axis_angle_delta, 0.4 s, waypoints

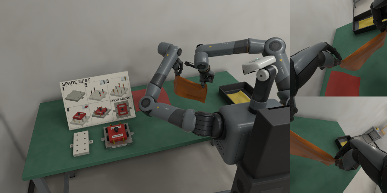R 450 69 1031, -4 6 -100, 60 -79 -7, 0, tips 15 37 122, 24 50 123, 6 45 64, -14 43 56. L 591 201 1049, -4 5 -100, -62 78 7, 0, tips 17 -53 121, 25 -65 124, 6 -46 64, -14 -43 56. Base. Camera -635 560 1778, 81 -10 -58, -16 -99 -6

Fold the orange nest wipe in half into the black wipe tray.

right position: 0.0 0.0 0.0; thumb: 0.2 0.9 -0.3; index: -0.1 -0.8 -0.4; middle: 0.0 0.0 0.0; ring: 0.0 0.0 0.0
left position: 0.0 -0.1 0.1; thumb: 0.2 -0.7 -0.3; index: -0.1 0.8 -0.2; middle: 0.0 0.1 -0.1; ring: 0.0 0.0 0.0
base: 0.0 0.0 -0.3
